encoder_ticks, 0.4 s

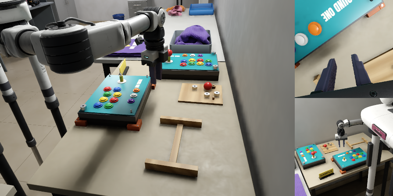R joints 30 95 -91 115 -86 88 -81, 633 207 103, 0 -1 -100, 24 97 -1, 30. Torso joints 608. Base. Camera 881 -501 480, -32 79 -52, 94 34 -7
2386,3131,1017,3358,1075,3046,1127,30,608,0,0,2048

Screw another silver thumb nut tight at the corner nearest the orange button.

2242,3114,993,3131,1063,3042,1043,30,608,0,0,2048
